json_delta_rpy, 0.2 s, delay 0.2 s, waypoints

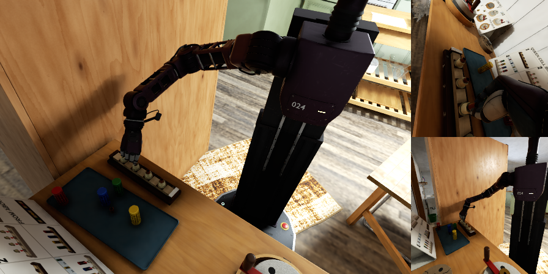R 285 -483 76, 8 -16 -98, 88 47 -1, 2, tips 13 28 105, 14 48 106, 6 37 55, -8 35 50, -18 34 45. Base. Camera 742 -116 739, -70 -19 -69, -34 94 8

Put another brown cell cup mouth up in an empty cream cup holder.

{"arm": {"position": {"x": 0.5, "y": -0.9, "z": -7.4}, "rotation": {"roll": 0.2, "pitch": -0.2, "yaw": -0.1}, "grip": 0.00, "thumb": {"thumb_x": 0.8, "thumb_y": 6.7, "thumb_z": -1.6}, "index": {"index_x": 1.0, "index_y": -6.5, "index_z": -2.1}, "middle": {"middle_x": 0.0, "middle_y": 0.2, "middle_z": -0.3}, "ring": {"ring_x": 0.0, "ring_y": 0.0, "ring_z": 0.1}, "little": {"little_x": 0.2, "little_y": 0.0, "little_z": 0.1}}, "base": {"forward": -0.1, "left": 0.0, "turn_left": 0.0}}
